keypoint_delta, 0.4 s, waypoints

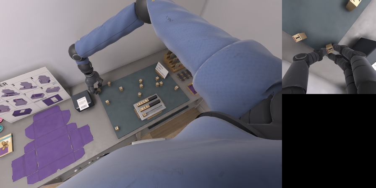R -330 847 521, 0 100 0, -51 1 -86, 7, tips 0 -16 176, 15 20 178, -15 7 177. Head -19 60. Camera 896, 0 87 49, 100 0 0

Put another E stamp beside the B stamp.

R515478493494501495506501504t500503499i500494498m500501501 E500499
